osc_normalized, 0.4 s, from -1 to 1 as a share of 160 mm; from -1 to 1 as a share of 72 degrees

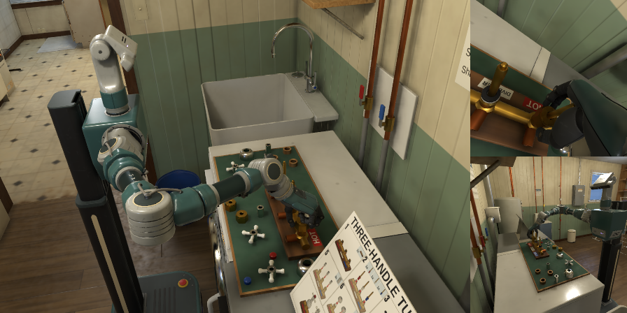R 549 -334 99, -1 0 -100, 99 -13 -1, 37, tips 15 20 125, 24 72 125, 6 73 125, -10 40 66, -21 39 59. Base. Camera 296 -1163 903, 8 83 -55, 99 -13 -6

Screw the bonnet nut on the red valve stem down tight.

[0.003, -0.001, 0.004, 0.002, -0.004, 0.156, 0.65, 0.006, 0.070, -0.012, -0.006, -0.033, -0.006, 0.000, -0.029, -0.005, 0.000, 0.000, -0.014, -0.002, 0.006, -0.016, 0.000, 0.000, 0.000]
